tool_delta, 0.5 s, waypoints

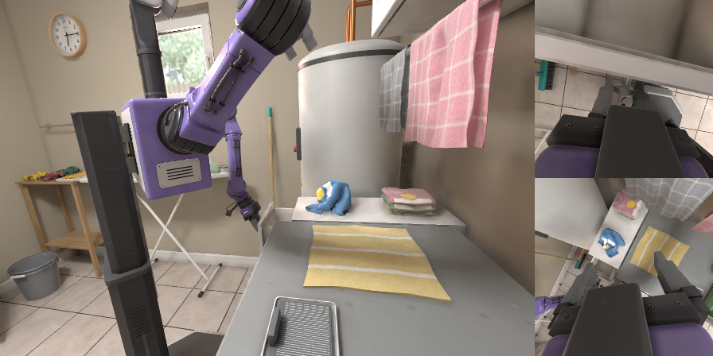R 101 -168 729, 53 82 23, 40 0 -92, 94. L -57 476 969, 45 89 -7, -17 1 -98, 33. Base. Camera 1222, -2 25 97, 100 6 0

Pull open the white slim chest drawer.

R499500498500500500500 L423501460499490500494
